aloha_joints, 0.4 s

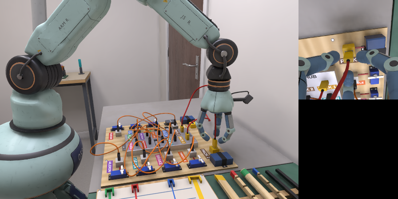R joints 18 34 91 3 48 108, 505 -170 64, 0 0 -100, -62 -79 0, 30, tips 0 -23 146, 20 11 146, -20 12 147. Torso joints 270. Base. Camera 227 -670 367, 15 94 -31, 99 -17 -4
[0.315, 0.590, 1.581, 0.060, 0.833, 1.884, 0.21, 0.000, -0.023, 0.146, 0.020, 0.011, 0.146, -0.020, 0.012, 0.147, 0.270, 0.000, 0.000, 0.000]

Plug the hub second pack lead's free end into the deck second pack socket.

[0.315, 0.590, 1.582, 0.060, 0.833, 1.884, 0.05, 0.000, -0.008, 0.146, 0.010, 0.006, 0.147, -0.010, 0.006, 0.148, 0.270, 0.000, 0.000, 0.000]
